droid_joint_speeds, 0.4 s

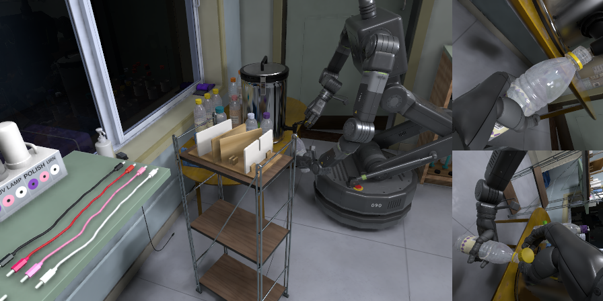R joints 34 23 -80 126 -13 -72 4, 328 34 537, 47 -16 -87, 31 95 0, 23, tips 14 28 124, 24 66 125, 6 67 125, -10 43 56, -22 42 51. L joints 29 21 -74 47 10 43 115, 350 10 352, -14 -99 -7, -94 11 32, 25, tips 17 -20 125, 23 -73 127, 6 -48 117, -12 -53 118, -28 -90 109. Torso joints 98. Base. Camera 531 1556 1278, 13 -85 -51, -99 -12 -6

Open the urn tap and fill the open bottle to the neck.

[0.00, 0.00, 0.00, 0.00, 0.00, 0.00, 0.00, 0.91, 0.000, 0.000, 0.000, 0.000, 0.000, 0.000, 0.000, 0.000, 0.000, 0.000, 0.000, 0.000, 0.000, 0.000, 0.000, 0.00, 0.00, 0.00, 0.00, 0.00, 0.00, 0.00, 0.89, 0.000, 0.000, 0.000, 0.000, 0.000, 0.000, 0.000, 0.000, 0.000, 0.000, 0.000, 0.000, 0.000, 0.000, 0.000, 0.000, 0.000, 0.000, 0.000]
